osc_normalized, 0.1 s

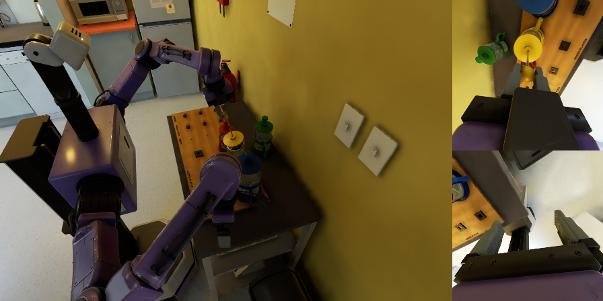R 389 -380 247, 0 0 -100, -30 -95 0, 94. L 507 6 313, 23 0 -97, -97 -1 -23, 26. Base. Camera 322 -675 818, 18 69 -70, 96 -29 -3

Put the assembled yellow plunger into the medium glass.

[0.000, 0.000, 0.000, 0.000, 0.000, 0.000, -1.00, 0.036, 0.000, -0.015, -0.005, 0.051, 0.000, 0.52, 0.000, 0.000, 0.000]
